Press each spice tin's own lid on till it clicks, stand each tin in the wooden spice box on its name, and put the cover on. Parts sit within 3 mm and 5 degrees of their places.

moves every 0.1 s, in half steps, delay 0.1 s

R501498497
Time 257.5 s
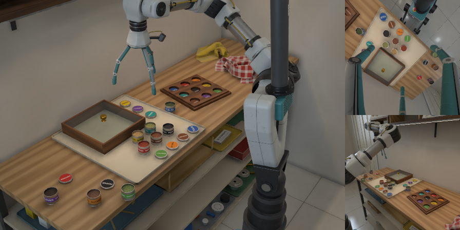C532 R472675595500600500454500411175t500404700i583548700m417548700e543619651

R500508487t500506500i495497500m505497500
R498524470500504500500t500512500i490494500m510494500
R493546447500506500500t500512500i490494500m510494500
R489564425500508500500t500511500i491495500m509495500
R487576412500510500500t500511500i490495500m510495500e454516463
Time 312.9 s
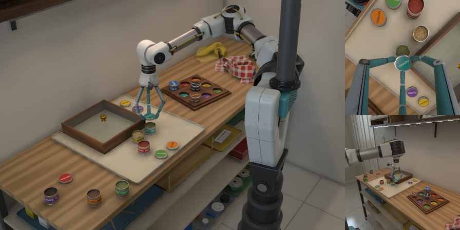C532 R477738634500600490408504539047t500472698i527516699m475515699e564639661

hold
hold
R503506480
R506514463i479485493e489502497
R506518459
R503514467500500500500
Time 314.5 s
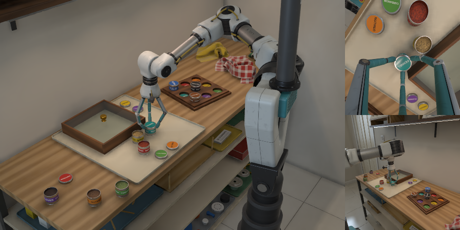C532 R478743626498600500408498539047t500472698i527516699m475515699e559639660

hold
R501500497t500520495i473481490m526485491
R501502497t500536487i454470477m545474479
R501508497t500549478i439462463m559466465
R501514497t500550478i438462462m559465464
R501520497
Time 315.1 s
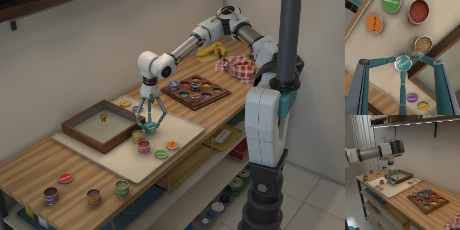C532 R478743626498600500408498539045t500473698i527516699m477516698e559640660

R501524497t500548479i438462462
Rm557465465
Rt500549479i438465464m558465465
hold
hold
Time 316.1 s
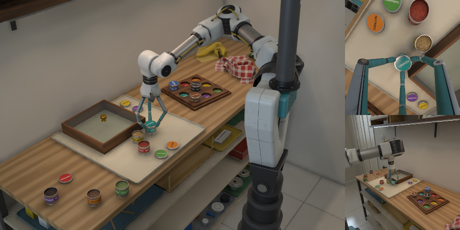C532 R478742627498600500408498539045t500472697i526516699m475514699e560639660

R544464581t500523494i471481489m529484489
R554478601t500522494i472482490m528485490
R556488610t500521495i473483491m527486491e583504523
R559494611i474484491m526486491e579510518
R557496612t500520496i474484492m525486492e573512515
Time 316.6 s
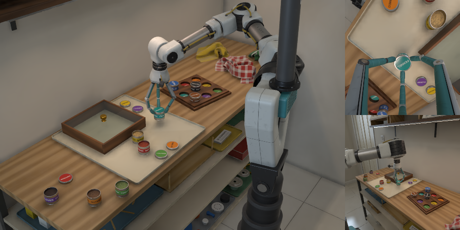C532 R488736647498600500408498539046t500471698i527516699m476515699e575638665

R557496612i474485492m524486492e566514511
R558496614i475485492e563512508
R560496613t500519495e557510507
R560498613m523487492
R559498611
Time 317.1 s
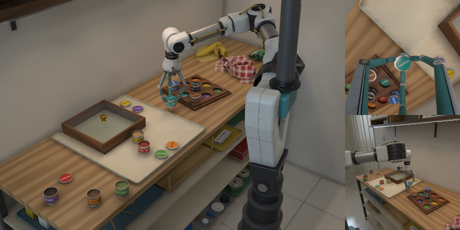C532 R501736673498600500408498539046t500472698i527516699m476515699e591640667

R557496612
R555496609
R552498602e521508501
R544504581e509502500
R532506558e504506500
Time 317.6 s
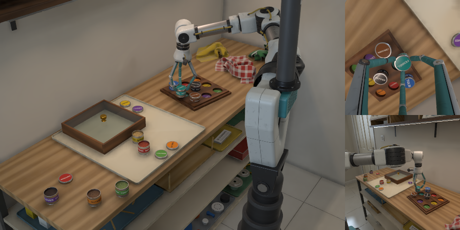C532 R514737699498600500408498539046t500472698i527516699m476515699e600643667

R518504531e498506501
hold
hold
R501496497
hold
R501498497
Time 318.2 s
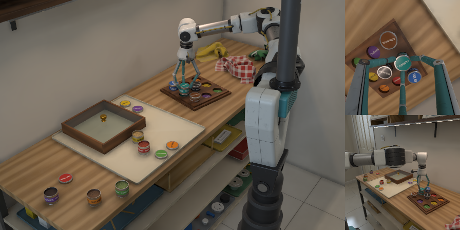C532 R516737704498600500408498539046t500472698i527516699m476515699e601643667

R500502496
R500506496
R500512496
R501516497
R501518497
R501516497
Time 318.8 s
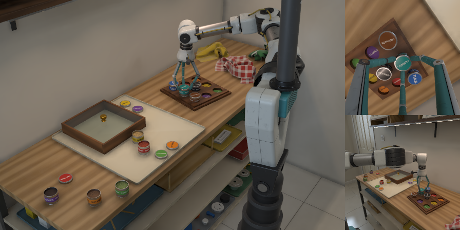C532 R516740704498600500408498539046t500472698i527516699m476515699e600644668

R501510497
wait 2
Ri475486493
hold
Rt500515496i481489495m517490495
Rt500505499i493496499m506496499
R501496497t500499500i501500500m499500500
R501494497t500498500i501500500m499500500
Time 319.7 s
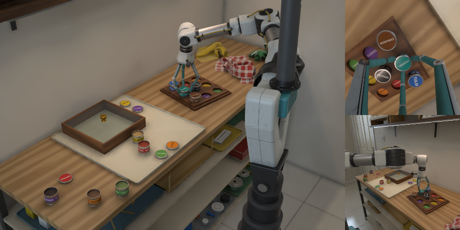C532 R516742704498600500408498539050t500470698i529517700m474516699e600645668

R502490495t500498500i501501500m499501500
R498474483t500498500i501501500m499501500
R494458467500496500500t500495500i504502499m495503499
R487452435500492500500t500495501i503501500m495502500
R480460404500486500500e509486500
R475474380502482499500t500498501
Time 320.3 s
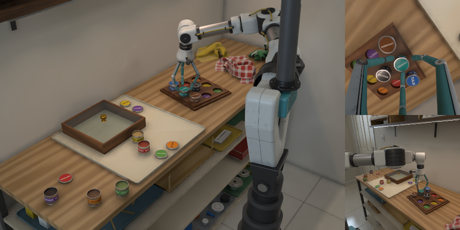C532 R515737699498600500407498537059t500465699i532519699m470518699e602644667

R472484371502482499500
R470492367499482498500
R472496366499482498500e477494503
R472498366497480499500e469490500
R472498366498480501500e462486497
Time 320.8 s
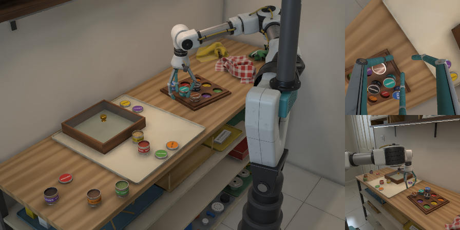C532 R509734672499600501403498524061t500463700i532519700m468519699e600642667

R473498368500480500500
R473498368499480498500
R470498367499480498500
R470498367497482499500e432484490
R470496367498482501500
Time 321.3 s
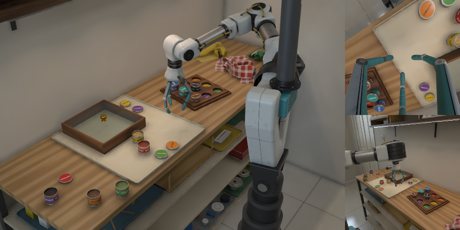C532 R502734640500600501400499508061t500463700i532519700m468519699e585638666

R471496369498482501500
R472498366500480500500
R472504366499480498500e406488474
R473510368499480498500e400492466
R472518371498482501500e402498462
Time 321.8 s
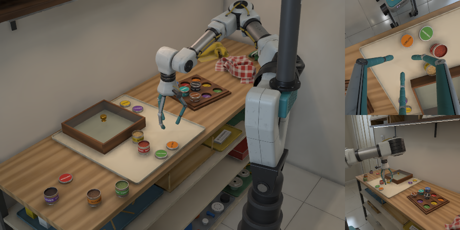C532 R496734611500600501400500493061t500463700i532519700m468519699e564634661

R474532379498482501500
R477546393498484501500
R485554422
R492552453498494501500
R498534479
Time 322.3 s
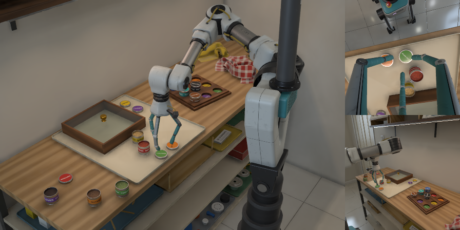C532 R490743588500600500402500482061t500463700i532519700m468519699e545639652

R501516493
hold
hold
hold
R501512497502500499500
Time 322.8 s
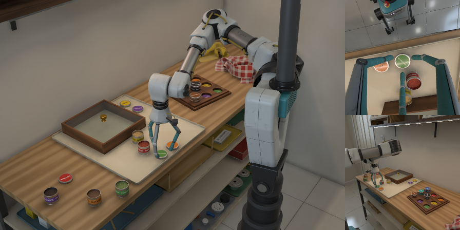C532 R490747586500600500402500481061t500463700i532519700m468519699e545641652

R501524497
R501526497
R499518498
hold
hold
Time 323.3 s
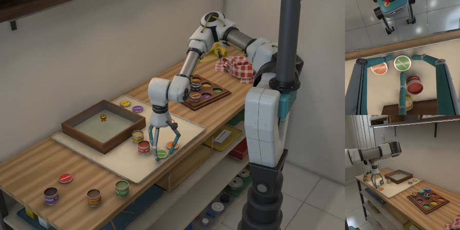C532 R490751586500600500402500481061t500463700i532519700m468519699e544643652

hold
R502498499t500503500i497499500m502499500
R502496499t500505500i495497500m504498500
R502498499t500505500
Rt500505500i495497500m504498500
R501500497t500505500i495497500m504497500
Rt500501500
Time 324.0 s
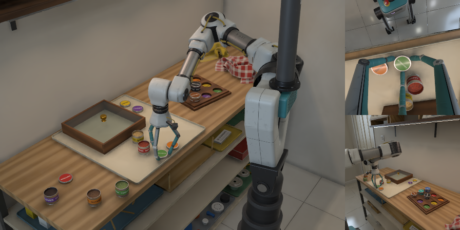C532 R490751586500600500402500481050t500469700i527516700m472516699e544644652

Rt500506498i492496498m507496498
R501496497t500512497i485491496m515491496
R496476493500500500500t500518495i478487493m522488493e503482501
R490450485e497468495
R472428463497500499500t500516496e477458478
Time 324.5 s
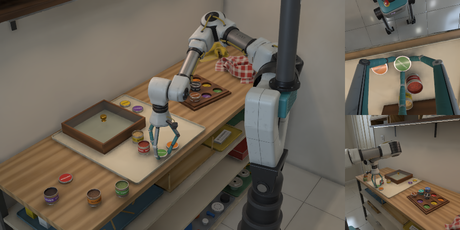C532 R490749586500600500402500481047t500471699i526515700m473516699e544643652

R453420439e459458465
R433430417496500497500e436468445
R423446402495500496500e422480430
R418466396494500496500e417492421
R416476392494500496500
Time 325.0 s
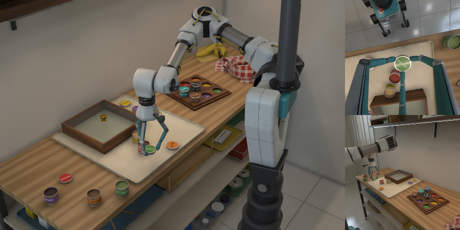C532 R478735571502600497402501481047t500471699i526515700m474516699e533635642

R414486393494500496500
R416492392494500496500
R417502394495500498500i478488493
R423512402495500498500e438530406
R441526424
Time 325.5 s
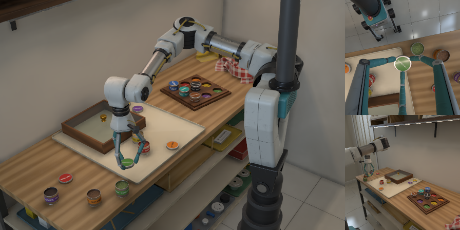C532 R457734545506600493402504481047t500471699i526515700m473516699e512639617

R461534450
R480528474498500501500
R493514490
R501504497499500503500
Rt500514497m522489494
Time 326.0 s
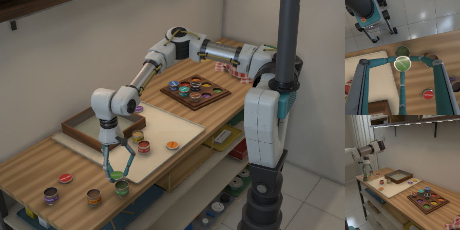C532 R452739539506599491402504481047t500471699i526515700m473516699e508643610

hold
R502498495500500500500
R511506483499500498500
R523512470495500496500
R527516468
